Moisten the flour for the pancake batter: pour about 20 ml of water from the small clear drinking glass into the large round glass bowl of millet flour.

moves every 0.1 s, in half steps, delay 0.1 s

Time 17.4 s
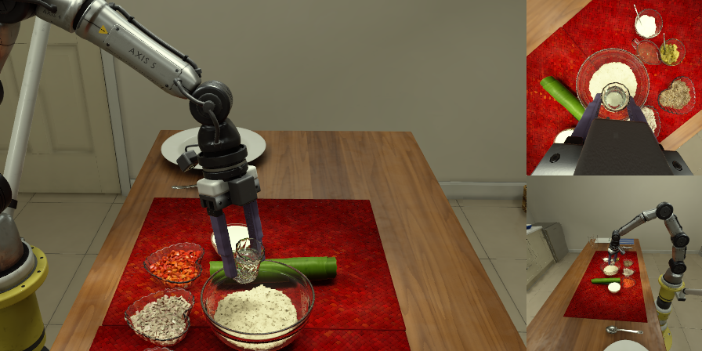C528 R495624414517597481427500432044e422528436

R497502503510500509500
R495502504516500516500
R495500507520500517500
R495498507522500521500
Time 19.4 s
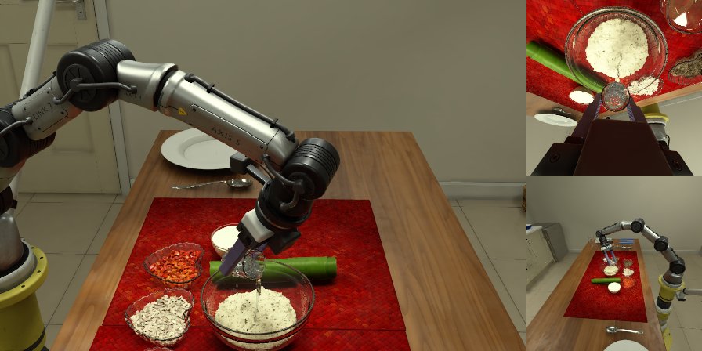C528 R492625418462583541427500432044e451552417

R500502500505500506500
R500500500504500505500
hold
R500500500
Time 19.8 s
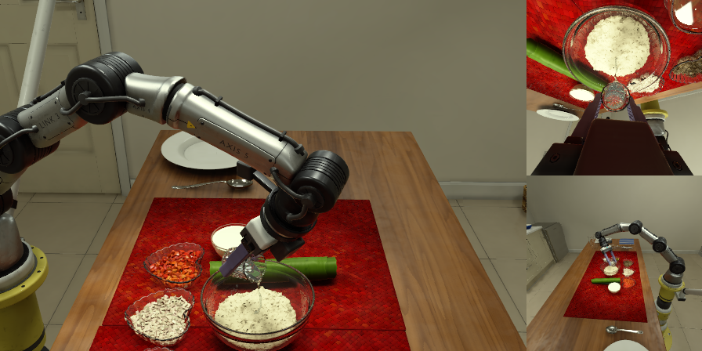C528 R492625418458579544427500432044e453555415

hold
hold
hold
hold
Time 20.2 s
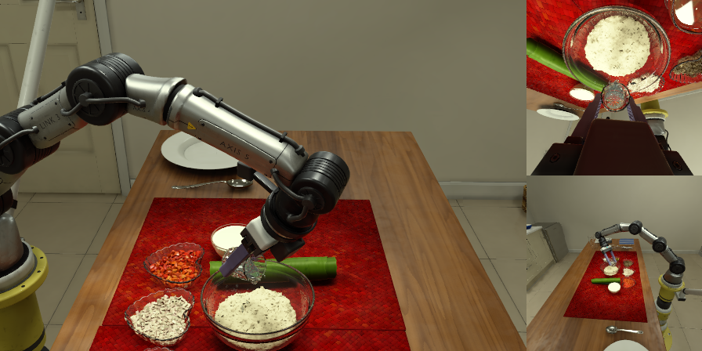C528 R492625418458579544427500432044e453555415

R500500500496500495500
R500498500492500494500
R500498500488500489500
R500498500484500484500
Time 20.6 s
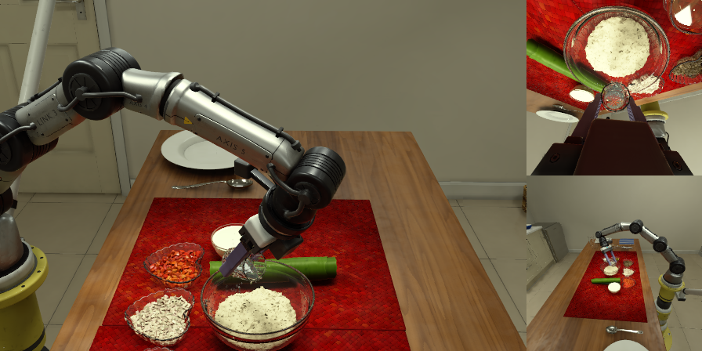C528 R492625418460582542427500432044e452553416

R502498499480500483500
R503498497478500479500
R503498497478500479500
R503498497478500479500
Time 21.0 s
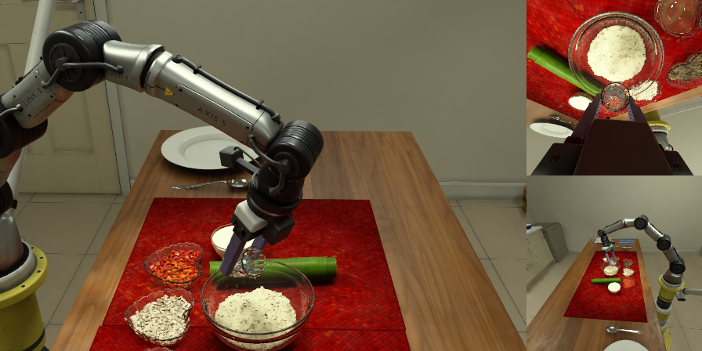C528 R493625417472591530427500432044e445544421

R503498497476500478500
R502498496476500478500
R503498495478500479500
R505500496478500479500
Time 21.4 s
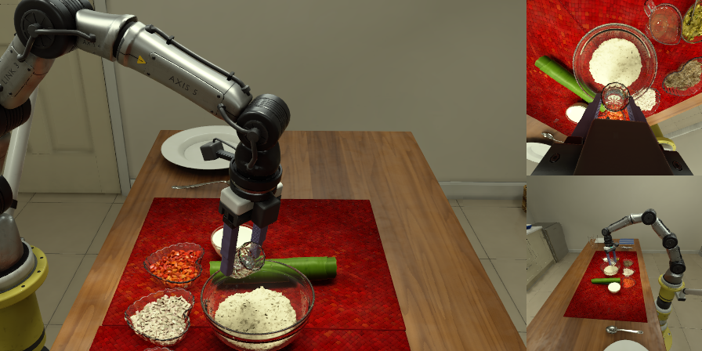C528 R493625417488598514427500432044e436536427

R505500496476500478500
R505500493475500479500
R505500493476500481500
R506500495478500479500
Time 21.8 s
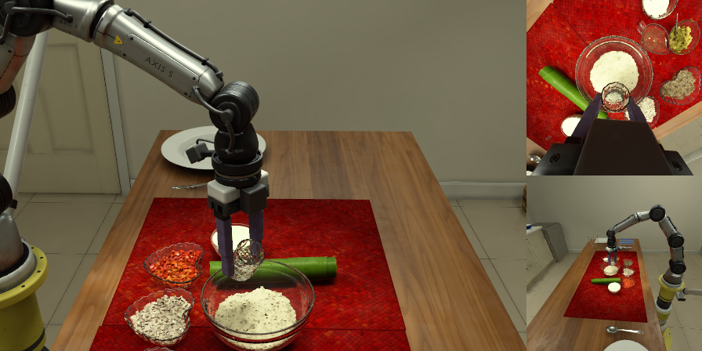C528 R494625416504600496427500432044e428531433

R506502492476500478500
R506502492476500478500
R506502492478500479500
R506502492478500479500
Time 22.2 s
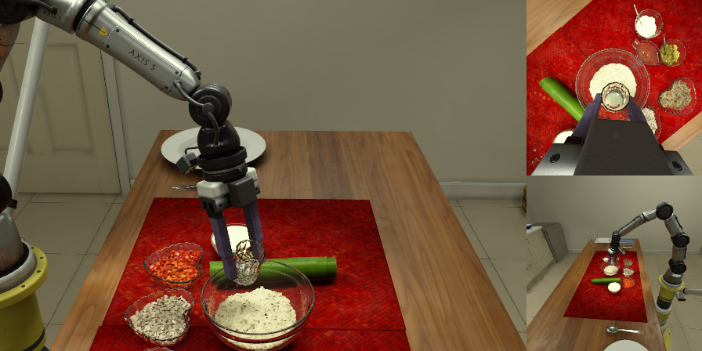C528 R496625414520596479427500432044e421528437

R506502492478500479500e486494514
R506502492478500479500
R506500495482500484500
R505496496488500489500
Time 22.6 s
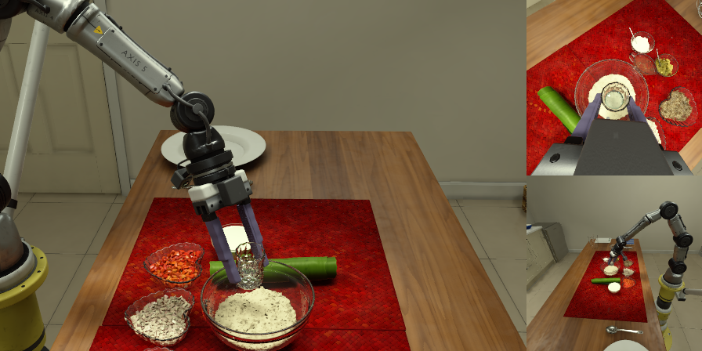C528 R497626412534587463427500432044e418527440

R503496497495500494500
hold
hold
hold
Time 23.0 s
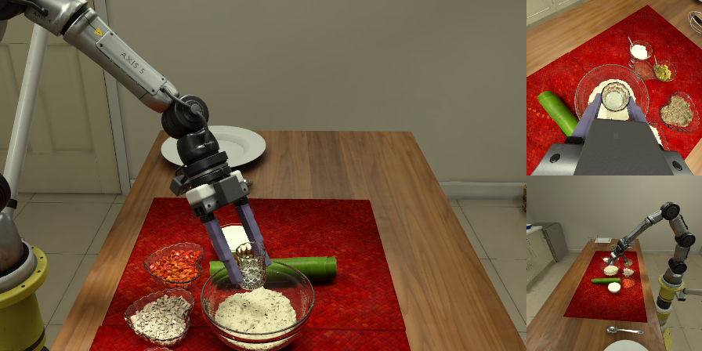C528 R498625412539583459427500432044e417528441

hold
hold
hold
hold
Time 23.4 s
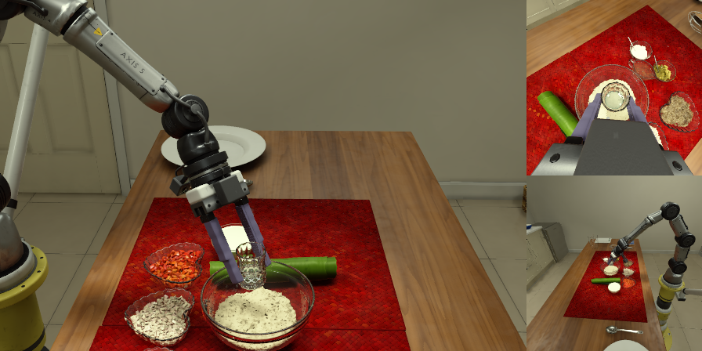C528 R498625412539583459427500432044e417528441

hold
hold
hold
hold
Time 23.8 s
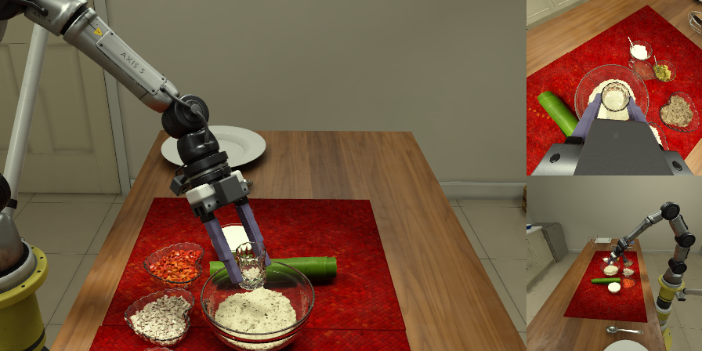C528 R498625412538583459427500432044e417528441

hold
hold
hold
hold
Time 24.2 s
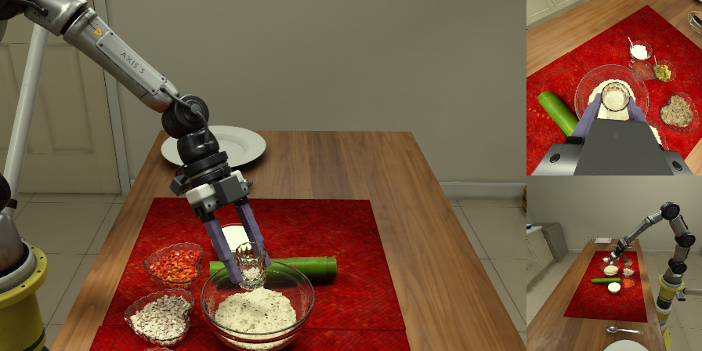C528 R498625412538583459427500432044e417528441

hold
hold
hold
R496500511
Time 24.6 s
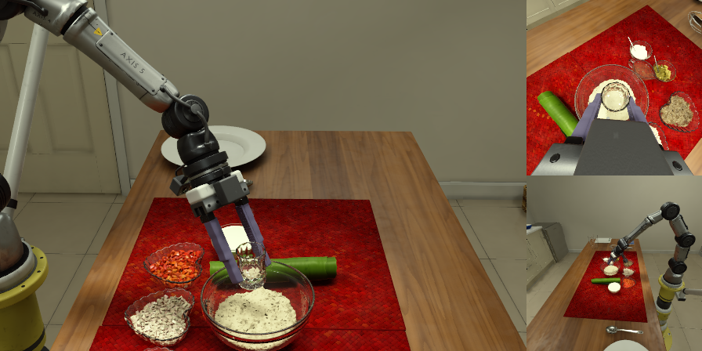C528 R498625412538583459427500432044e417528441

R492500525
R487498547
R481498568500498500500
R476500587500492500500
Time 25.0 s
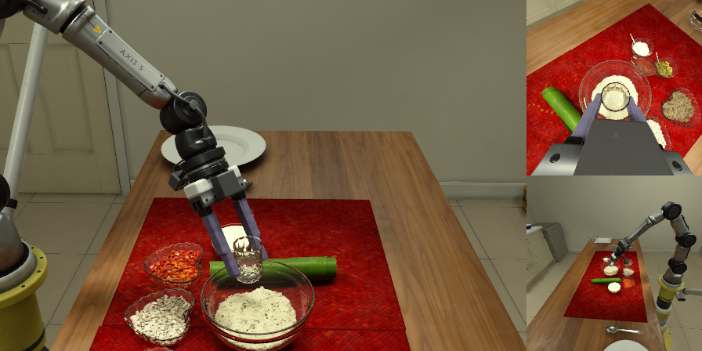C528 R496625417539583459427500432044e415527443

R474500600500490500500
R472498604500488500500
R472500604501486502500
R473500605501484502500
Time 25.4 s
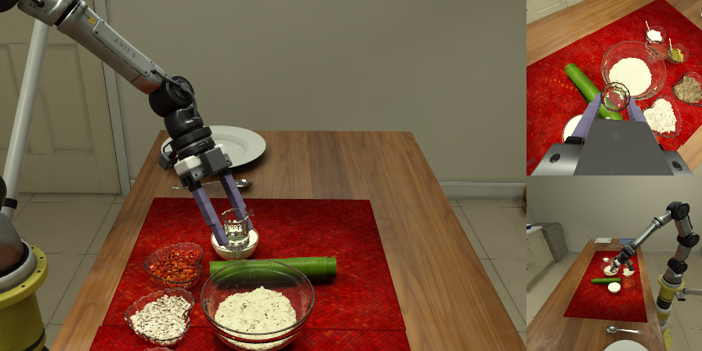C528 R491625438542582461432500427044e410527449

R473500605501484502500
R473500605500484500500
R473502605502484499500
R474504603503484500500
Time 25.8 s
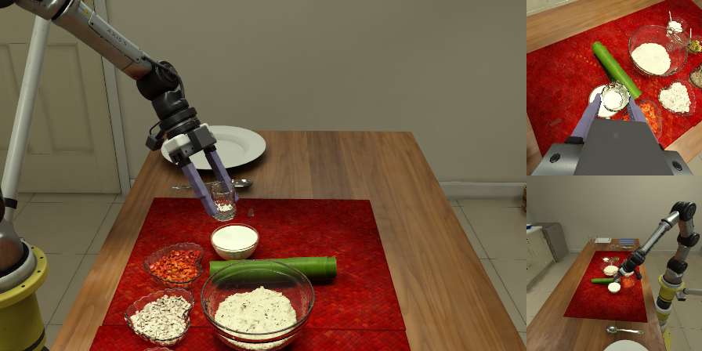C528 R484625461546582466441499419044e407527455

R474508603501486502500
R474520600500490500500
R476532593500492500500
R479548575e522520557
